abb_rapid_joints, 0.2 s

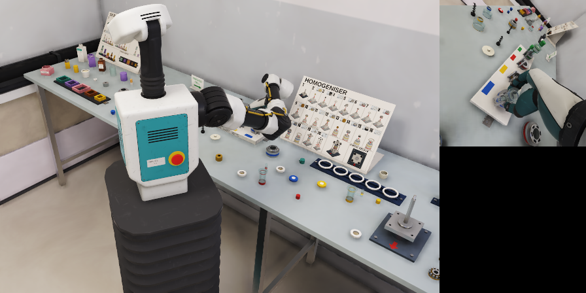R joints 24 55 66 81 -78 -58, 455 -558 68, 0 1 -100, 80 60 0, 27, tips 15 24 125, 23 66 125, 7 67 125, -10 43 56, -22 42 51. Torso joints 391. Base. Camera -1029 191 1017, 78 -30 -55, -35 -94 2
MoveAbsJ [24.0,55.3,66.1,80.9,-77.8,-57.6], vmax, fine, tool0;
g_MoveTo 26.8;
Set_thumb [15.1,24.4,124.5];
Set_index [23.1,65.7,125.4];
Set_middle [6.7,66.6,125.5];
Set_ring [-10.3,43.4,55.6];
Set_little [-22.0,41.9,51.1];
Set_torso [390.5];
Set_base [0.0,0.0,0.0];

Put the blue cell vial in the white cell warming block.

MoveAbsJ [23.7,55.6,66.5,81.2,-77.6,-57.4], vmax, fine, tool0;
g_MoveTo 48.9;
Set_thumb [15.1,15.4,124.5];
Set_index [23.1,77.7,125.4];
Set_middle [6.7,78.6,125.5];
Set_ring [-10.3,41.4,61.6];
Set_little [-21.0,39.9,56.1];
